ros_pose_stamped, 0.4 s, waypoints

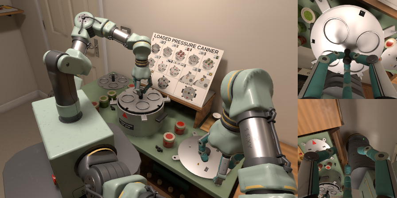R 294 -353 328, 0 0 -100, -93 36 0, 59, tips 0 -38 146, 32 19 146, -32 19 146. L 411 216 204, 0 0 -100, 94 -34 0, 14, tips 0 15 146, 13 -8 146, -13 -8 146. Base. Camera -57 -527 771, 47 67 -57, 83 -55 4
right_pose: {position: {x: 0.2941, y: -0.3529, z: 0.3277}, orientation: {x: 0.564, y: -0.826, z: -0.001, w: 0.002}}
right_gripper: {position: 0.0589}
right_thumb: {thumb_x: 0.0000, thumb_y: -0.0375, thumb_z: 0.1464}
right_index: {index_x: 0.0324, index_y: 0.0185, index_z: 0.1462}
right_middle: {middle_x: -0.0323, middle_y: 0.0191, middle_z: 0.1462}
left_pose: {position: {x: 0.4111, y: 0.2157, z: 0.2035}, orientation: {x: -0.819, y: -0.574, z: -0.001, w: 0.001}}
left_gripper: {position: 0.0143}
left_thumb: {thumb_x: 0.0000, thumb_y: 0.0146, thumb_z: 0.1455}
left_index: {index_x: 0.0130, index_y: -0.0079, index_z: 0.1462}
left_middle: {middle_x: -0.0132, middle_y: -0.0084, middle_z: 0.1461}
base: {forward: 0.0000, left: 0.0000, turn_left: 0.000}

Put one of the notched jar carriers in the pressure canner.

right_pose: {position: {x: 0.2941, y: -0.3531, z: 0.3276}, orientation: {x: 0.564, y: -0.826, z: -0.001, w: 0.002}}
right_gripper: {position: 0.0591}
right_thumb: {thumb_x: 0.0000, thumb_y: -0.0376, thumb_z: 0.1465}
right_index: {index_x: 0.0326, index_y: 0.0188, index_z: 0.1462}
right_middle: {middle_x: -0.0326, middle_y: 0.0194, middle_z: 0.1462}
left_pose: {position: {x: 0.4112, y: 0.2151, z: 0.1130}, orientation: {x: -0.827, y: -0.563, z: 0.003, w: 0.005}}
left_gripper: {position: 0.0259}
left_thumb: {thumb_x: 0.0000, thumb_y: -0.0127, thumb_z: 0.1269}
left_index: {index_x: -0.0224, index_y: 0.0124, index_z: 0.1146}
left_middle: {middle_x: 0.0226, middle_y: 0.0119, middle_z: 0.1151}
